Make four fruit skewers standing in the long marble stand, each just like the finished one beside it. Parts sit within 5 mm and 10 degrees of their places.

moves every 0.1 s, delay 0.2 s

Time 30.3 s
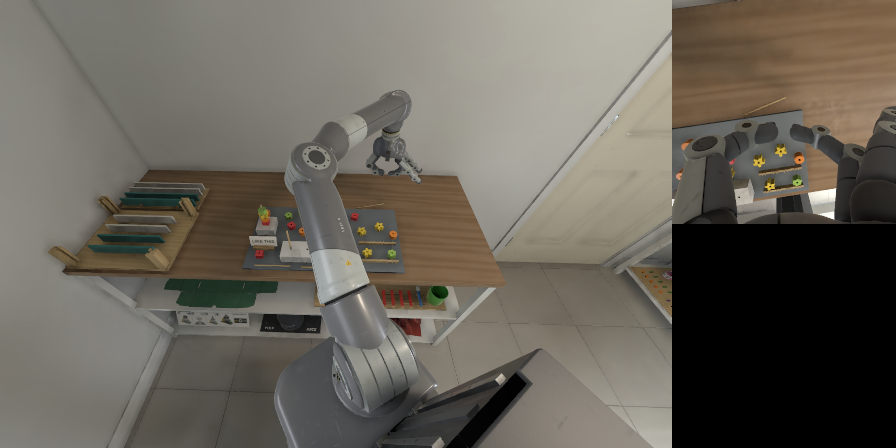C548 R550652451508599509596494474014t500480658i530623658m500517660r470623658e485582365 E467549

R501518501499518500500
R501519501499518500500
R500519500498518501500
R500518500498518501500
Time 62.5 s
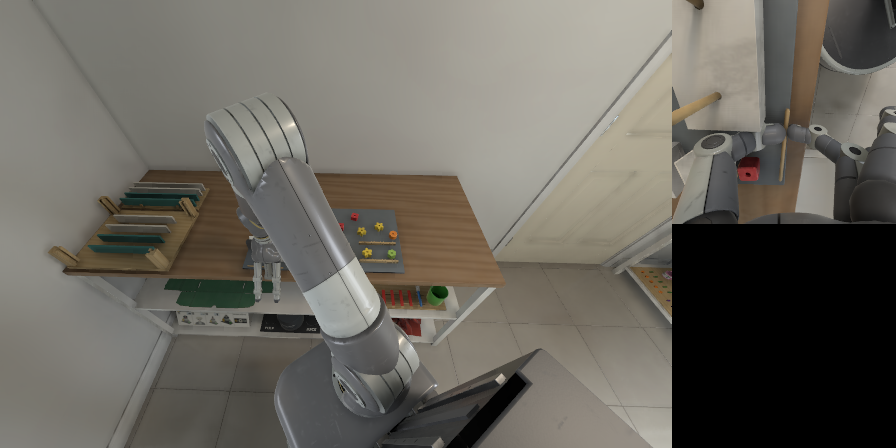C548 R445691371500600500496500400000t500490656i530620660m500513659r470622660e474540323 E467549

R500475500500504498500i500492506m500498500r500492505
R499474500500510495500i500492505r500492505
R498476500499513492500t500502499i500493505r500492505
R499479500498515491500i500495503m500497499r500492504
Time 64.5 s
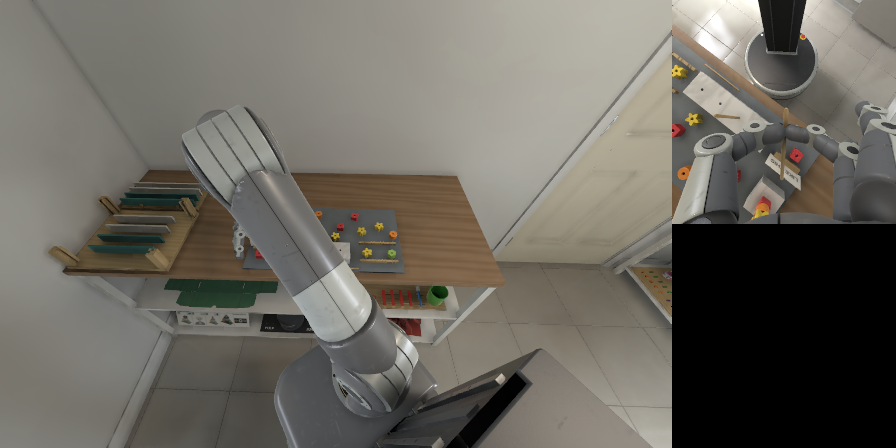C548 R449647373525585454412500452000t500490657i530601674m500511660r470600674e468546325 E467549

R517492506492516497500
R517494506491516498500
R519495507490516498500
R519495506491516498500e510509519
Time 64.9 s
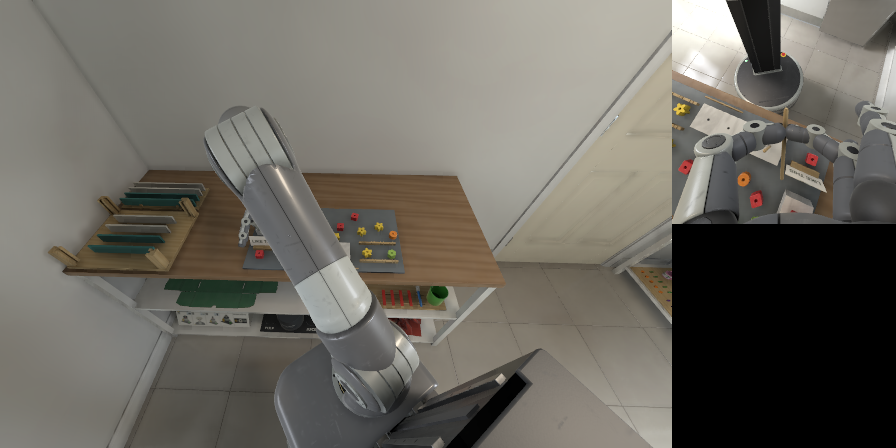C548 R456644375516577438403500475000t500490657i530601674m500511660r470600674e471549333 E467549

R518494506491517499500e512508517
R518494506491516500500e515507518
R520495506491516500500
R519495506491516501500
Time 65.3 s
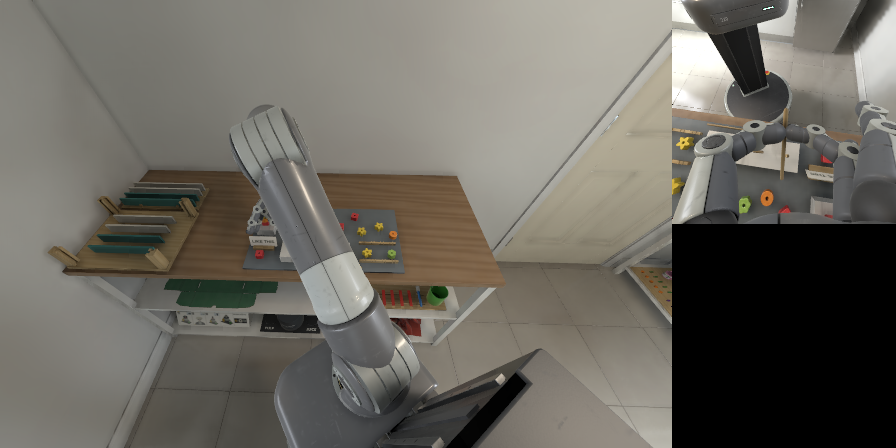C548 R462641377502569427400500497000t500490657i530601674m500511660r470600674e475552339 E467549

R519494505491516502500
R519494505491516502500e529503516
R519495505491516502500e532502514
R520495505491516503500e535501513
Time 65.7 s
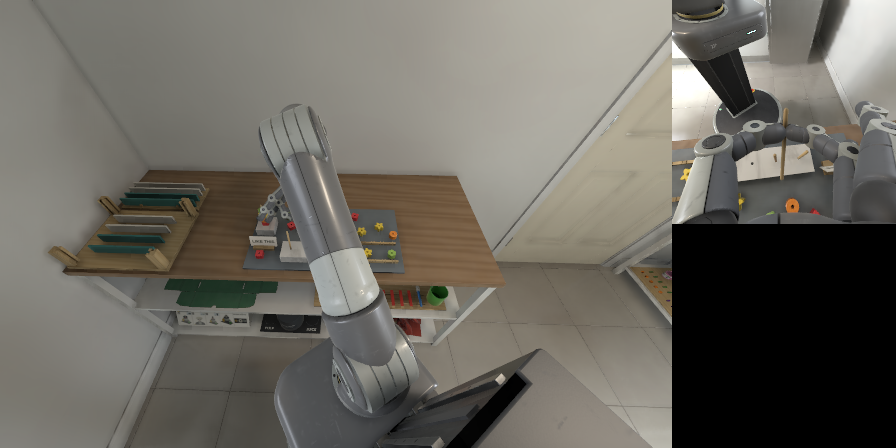C548 R471638380480557420403500524000t500490657i530601674m500511660r470600674e487554348 E467549

R519495505492516504500t500503498i500499500m500498500e538500511
R518496505492517504500e537500508
R517498504492517504500e533501506
R515500503493516505500e530502505
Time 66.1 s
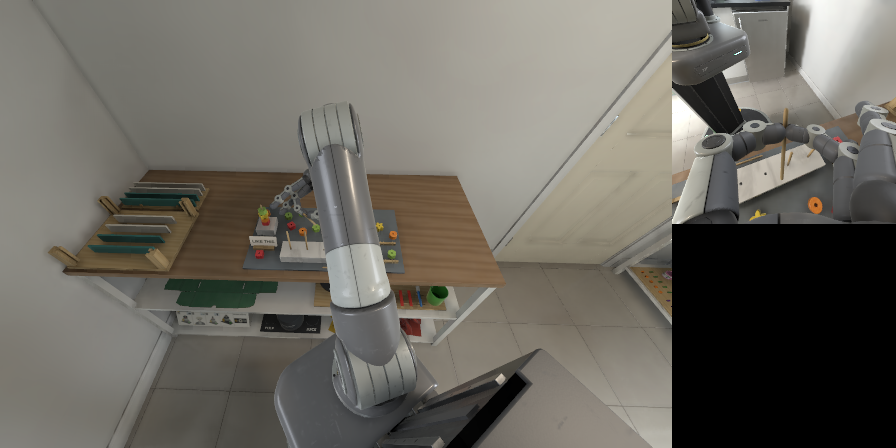C548 R478636382461547421410500545000t500490657i530600674m500511660r470600674e499554351 E467549

R514503503493516506500e527503505
R512506502493516506500e525504504
R510509502494517506500
R508511501494517506500
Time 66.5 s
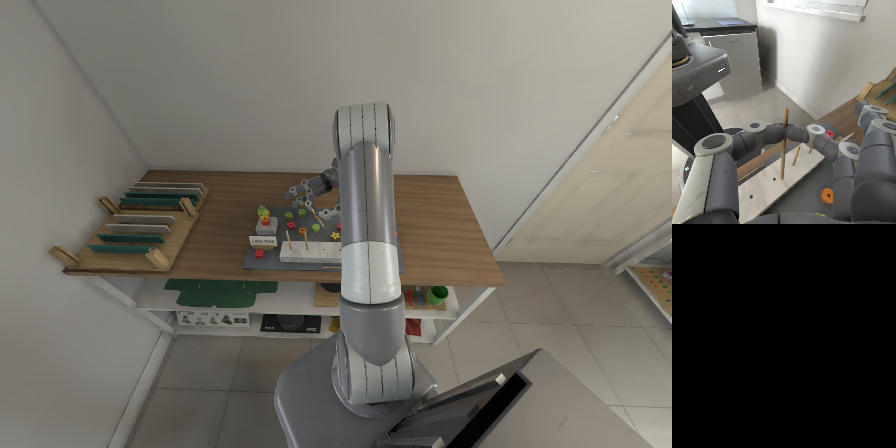C548 R485636383439534429424500565000t500490657i530599674m500511660r470600674e513555354 E467549

R506514500494516507500
R505517499495516508500
R504519499496516507500
R502520498496516507500
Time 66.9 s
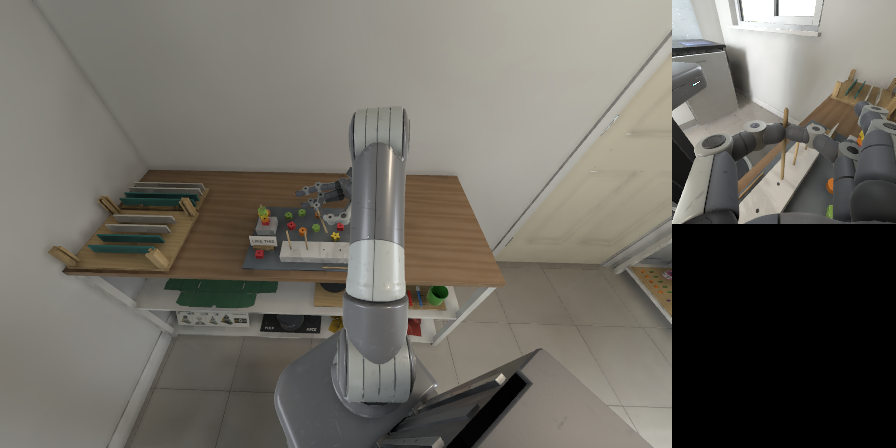C548 R488641384418519446445500584000t500490657i530600674m500511660r470600674e520559357 E467549

R501521498497516507500
R502520498497515507500
R501516498498512506500
R500512499499508504500
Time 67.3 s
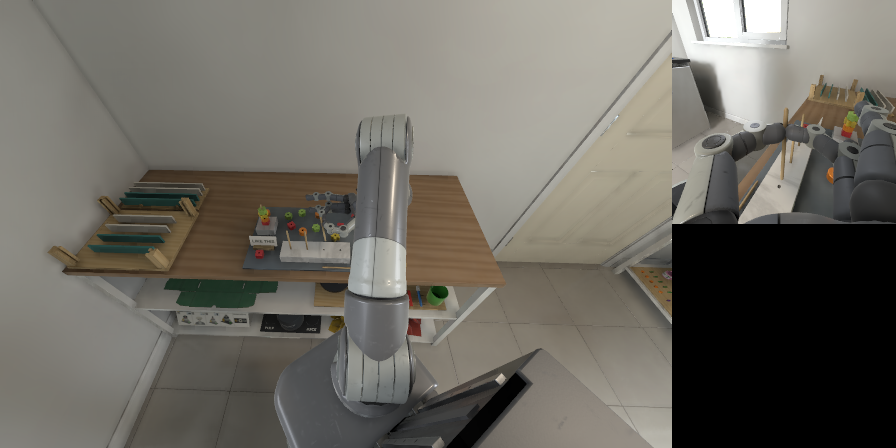C548 R489650384406506467467500594000t500490657i530600674m500511660r470600674e524565360 E467549

R500507499500505502500
R500503499
hold
R499500500500500500500
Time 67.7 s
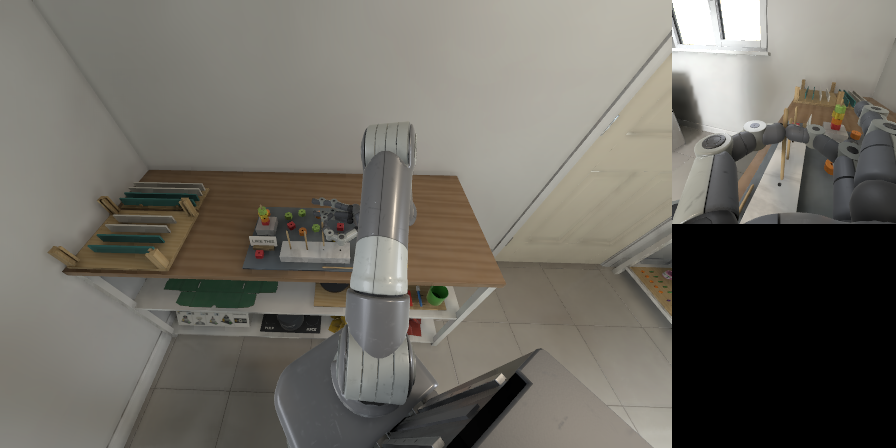C548 R489654384402500478478500598000t500490657i530600674m500511660r470600674e526567362 E467549

hold
R500502499
R501507498
R501510497
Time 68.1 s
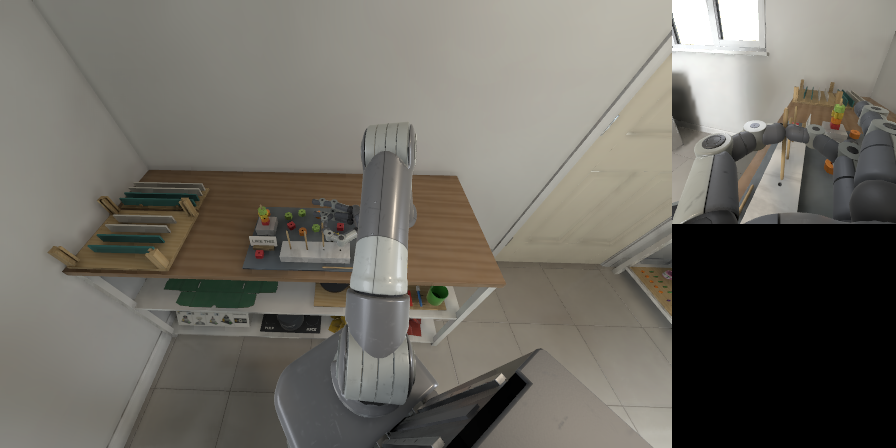C548 R489654384402500478478500598000t500490657i530600674m500511660r470600674e526567362 E467549

R500509498
R500508499
R500507500
R500505500
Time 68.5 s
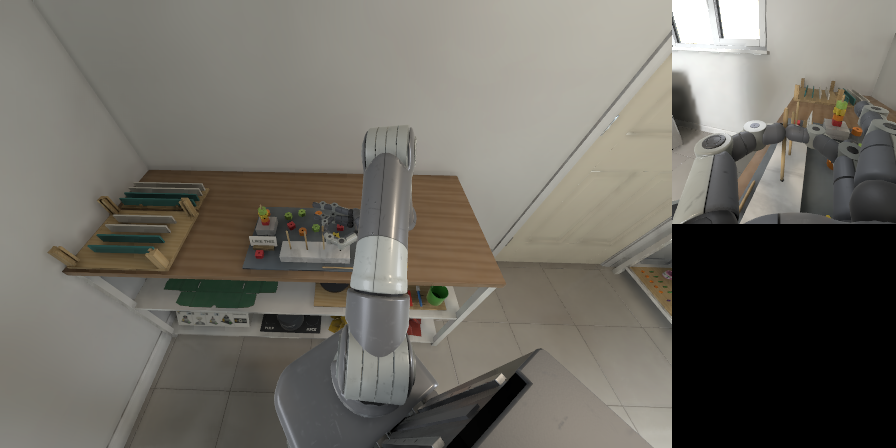C548 R489658383402500478478500598000t500490657i530600674m500511660r470600674e526570363 E467549

hold
hold
R500500500
hold
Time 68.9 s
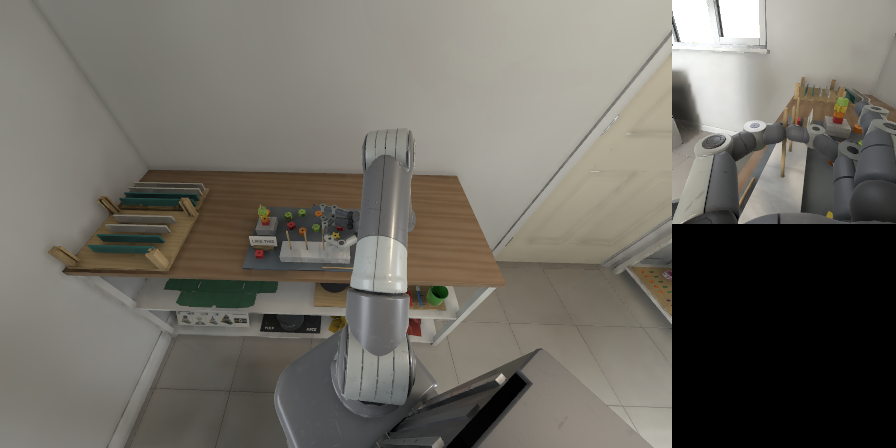C548 R489660383402500478478500598000t500490657i530600674m500511660r470600674e527572364 E467549

R500504500
R500510500
R500513500
R500511500
R500507500
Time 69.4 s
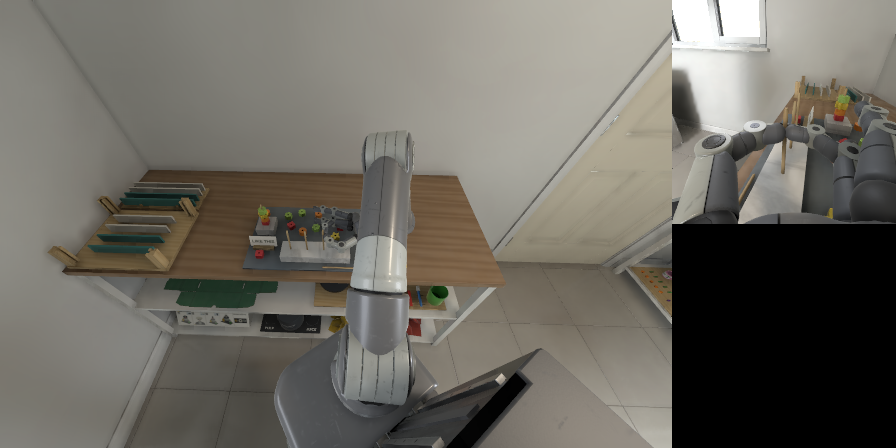C548 R489663383402500478478500598000t500490657i530600674m500511660r470600674e527573365 E467549

R500503500
hold
hold
R500500500t500502499m500498500
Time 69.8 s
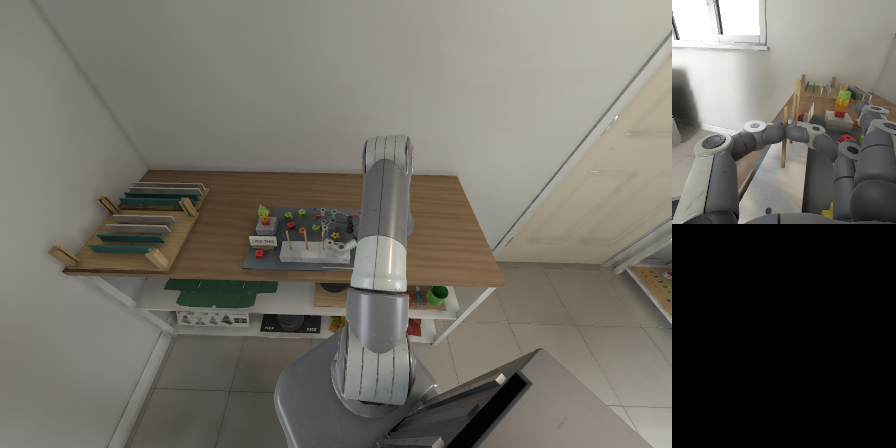C548 R489665383402500478478500598000t500490657i530600674m500512660r470600674e527576366 E467549

R500500500500499500500t500499500m500499500
Rt500498500m500501500
R501498500t500497500m500503500
R508495502t500495500i500502499m500505500r500502499
R515490504500499499500t500492500i500513493m500505499r500513492
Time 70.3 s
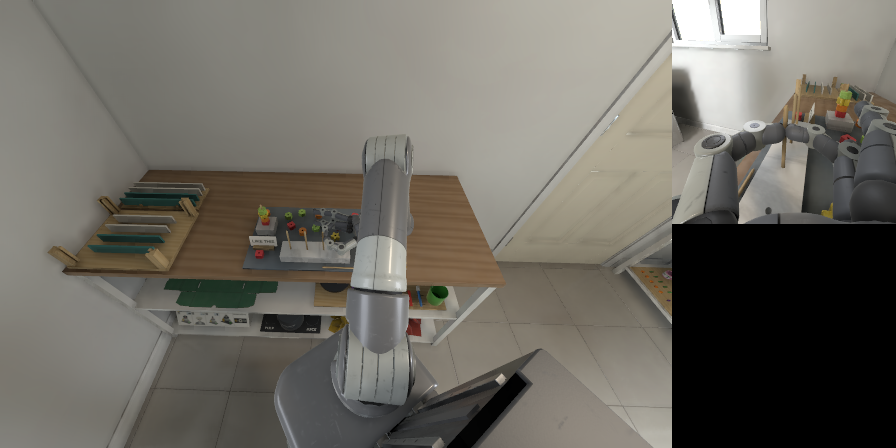C548 R489665383403500477477500597000t500489657i530600674m500512661r470600674e527576366 E467549

R513485504501494497500i500519488r500516490
R507481503502489494500i500518488m500502500r500516489e494484493
R501479502502485492500i500513490r500513490e488483493
R499479502503484492500i500508493r500510492e489483492
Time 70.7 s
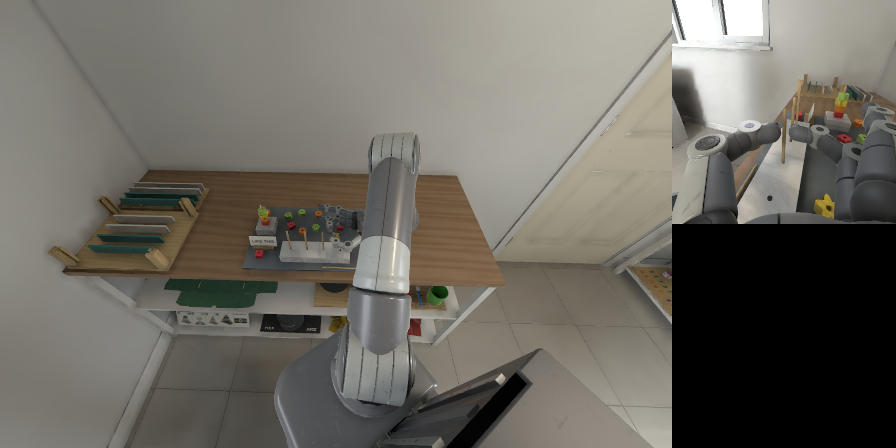C548 R494660384404504472472500596012t500482657i530613666m500517660r470612667e529571364 E467549

R499479502504483493500t500499501i500505496e491484492
R499479502505483493500r500504497
R498479502505484493500
R498479501505484493500
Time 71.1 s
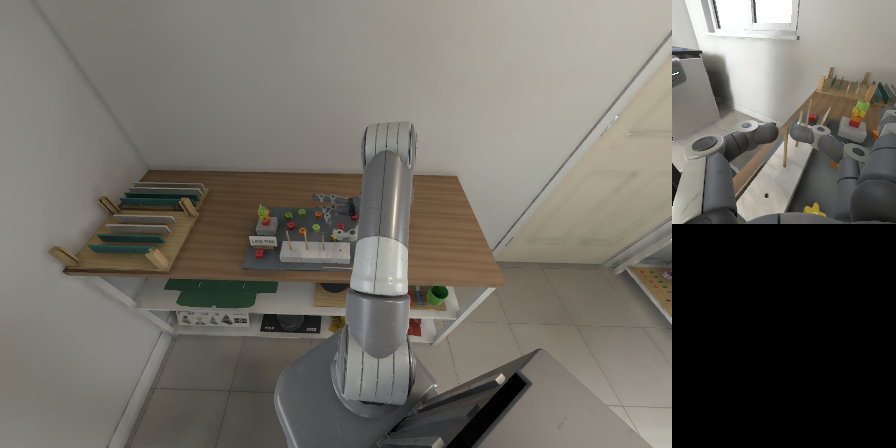C548 R494653384413515453452500588014t500481657i530623658m500517660r470623658e525566361 E467549

R499480501505484493500
R499481501506484494500
R500482500506484495500
R500485499507484495500
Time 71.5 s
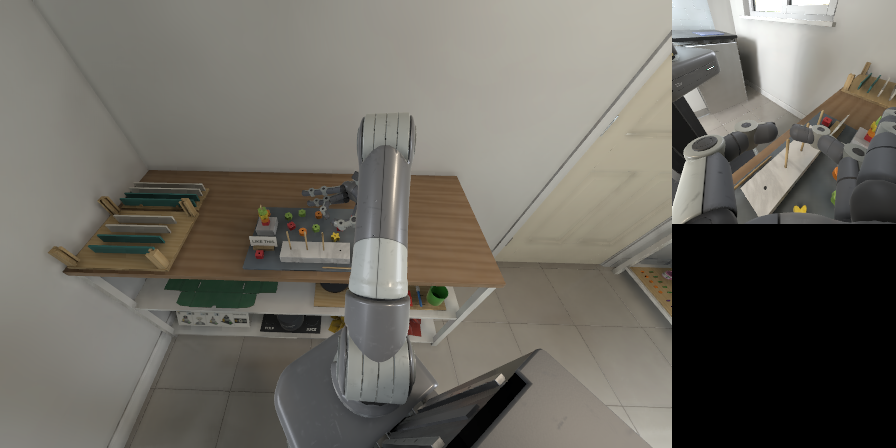C548 R494643385432531433430500571014t500480658i530624657m500517660r470625657e522559356 E467549

R502488498507484495500
R503490497507483495500
R504493497508483496500e490493494
R504496495508484497500e488492493
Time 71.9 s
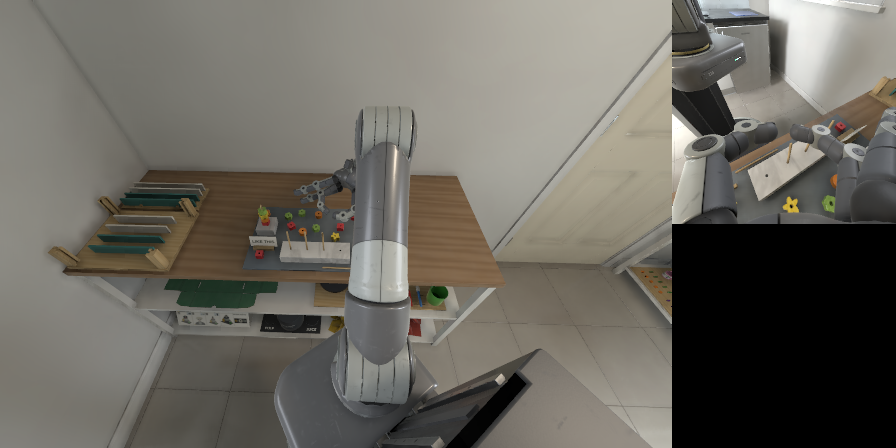C548 R495638384450541424416500555014t500480658i530624657m500517660r470625657e520556354 E467549

R506499494508484497500
R508501494508484497500
R509504493508484498500
R509506492508484498500
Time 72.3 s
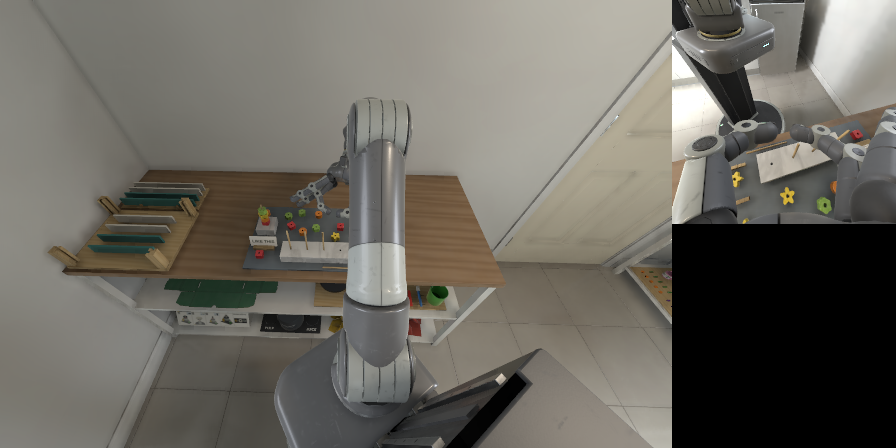C548 R498636382472553420405500533014t500480658i530624657m500517660r470625657e516551351 E467549

R510507491509483498500
R510507491509483499500
R510507491509484500500
R511507491509484501500
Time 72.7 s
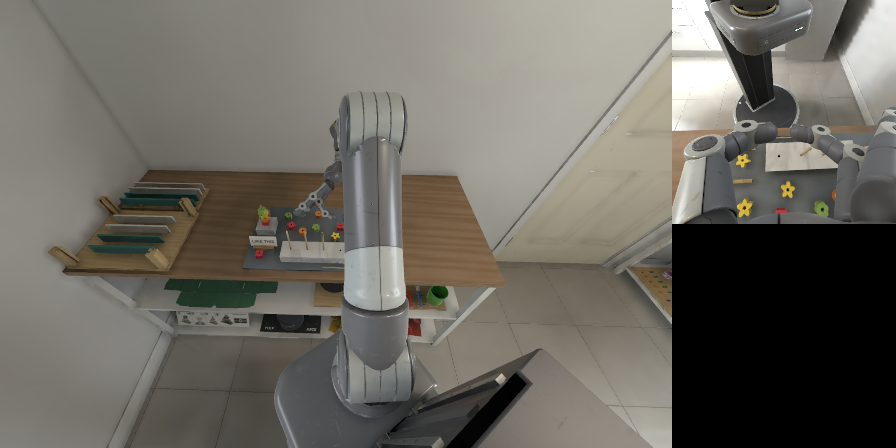C548 R503639378496565424400500505014t500480658i530624657m500517660r470625657e512545344 E467549

R511507491509484501500
R510507491509484501500
R510508491509484502500
R510509491509484503500
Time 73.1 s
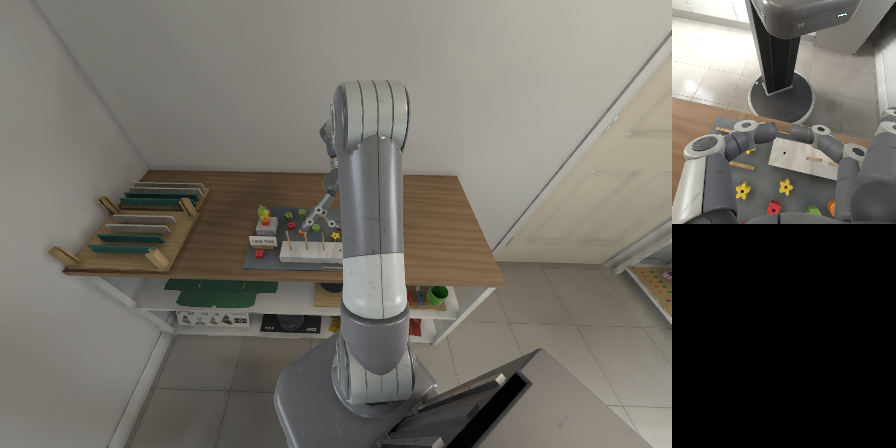C548 R507642375511573433401500484014t500480658i530624657m500517660r470625657e510540338 E467549

R510509492509484503500
R508510493508484503500
R507512494508484504500
R506513495508484505500
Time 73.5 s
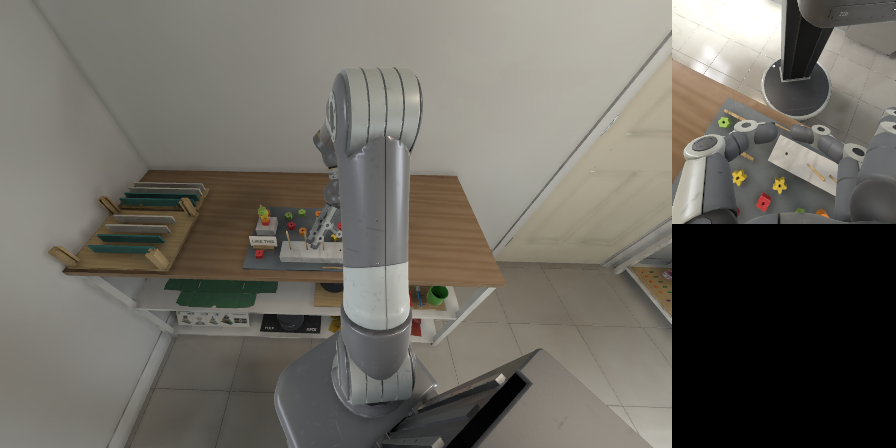C548 R513647371524583449410500457014t500480658i530624657m500517660r470625657e510532326 E467549

R505513495508484505500
R504514495507484506500
R503516496507484506500
R502517498507484506500
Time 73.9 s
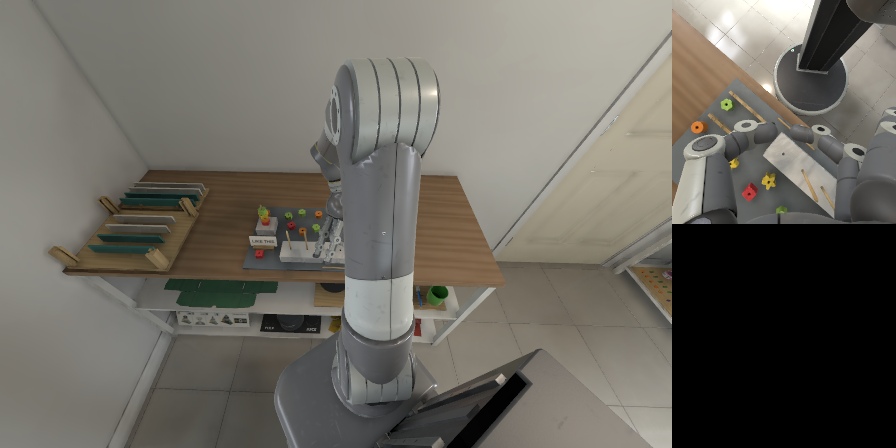C548 R515652369528589464421500439014t500480658i530624657m500517660r470625657e511529319 E467549

R501518498506484507500
R501518498505484508500
R501519499505484508500
R501519499505484508500
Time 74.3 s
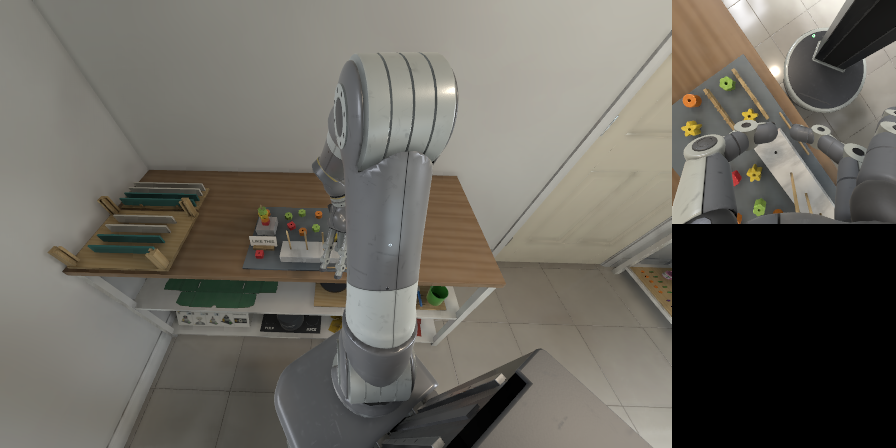C548 R516661368526595481441500419014t500480658i530624657m500517660r470625657e513526312 E467549

R500519499504484508500
R501519499504484508500
R501519499503484509500
R501518499503484509500
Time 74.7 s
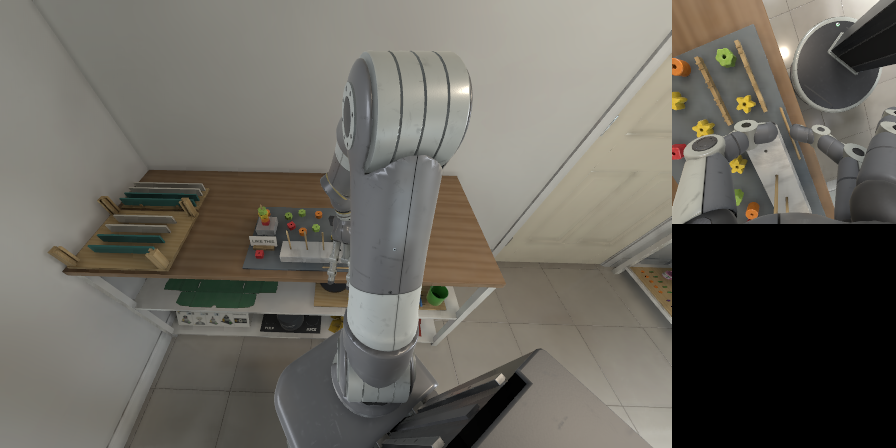C548 R516668368519598491460500409014t500480658i530624657m500517660r470625657e514525312 E467549

R501518500503485508500
R501517500502487508500
R501513500500489507500e519505510
R501509499500492505500e519504507
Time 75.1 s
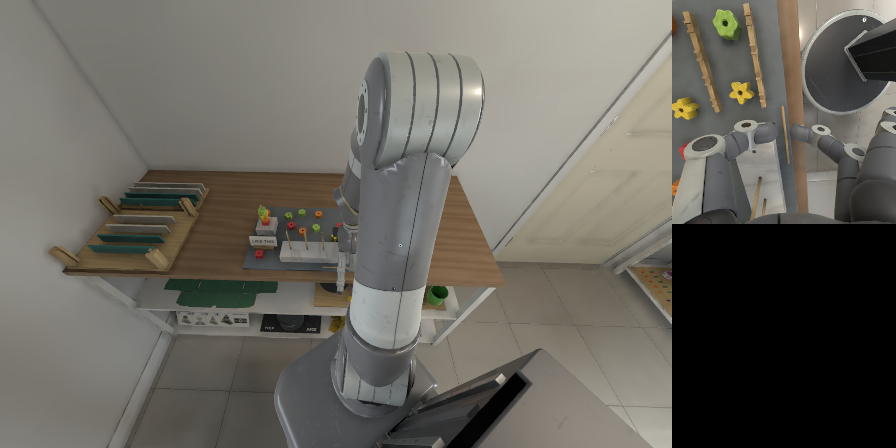C548 R516678368506600499485500401014t500480658i530624657m500517660r470625657e520527315 E467549

R501505499501496503500e511502503
Re504501501
R499500500500500500500
hold
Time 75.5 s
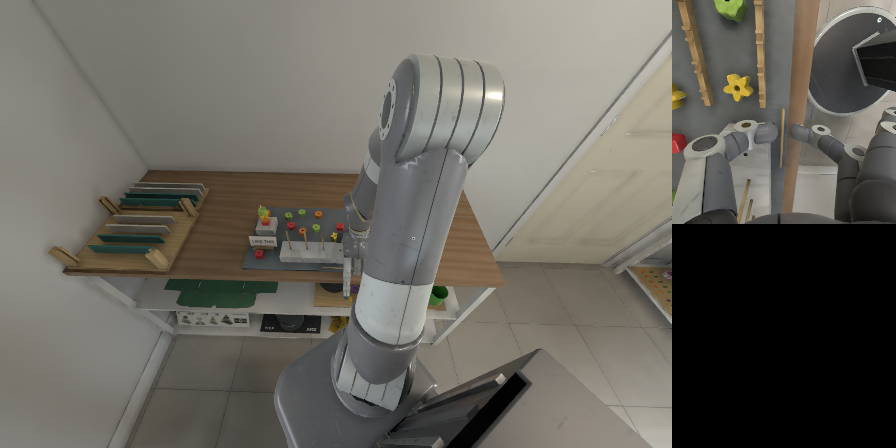C548 R516681368500600500495500400014t500480658i530624657m500517660r470625657e525528317 E467549

R500501500
R500508500
R500516501e509509515
R500519501e512511518
